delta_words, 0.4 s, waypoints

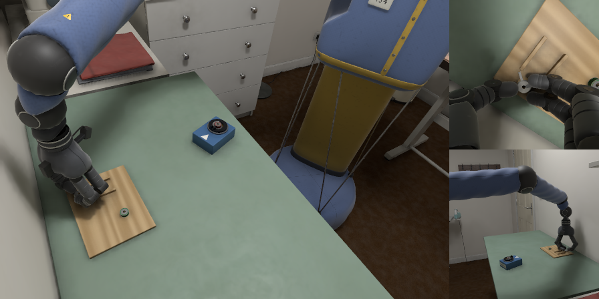R -286 613 404, -1 100 0, 92 1 -40, 13, tips 0 -20 159, 15 15 160, -15 15 161. Camera 1433, 8 72 69, 99 -10 0

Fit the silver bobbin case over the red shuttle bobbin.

R up 5 close 13t500515492i500489495m500489494
